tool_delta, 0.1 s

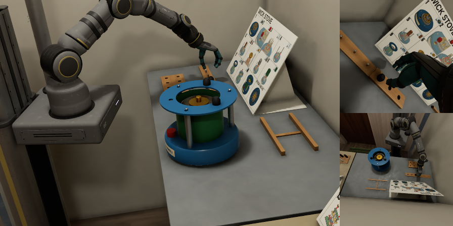R 94 649 1619, 0 100 0, 98 0 19, 34, tips 13 16 105, 20 63 105, 5 63 105. Base. Camera 734, -5 46 89, 99 10 0

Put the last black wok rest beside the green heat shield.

R503501506500500499500t500500500i500500500m500500500 B500500500
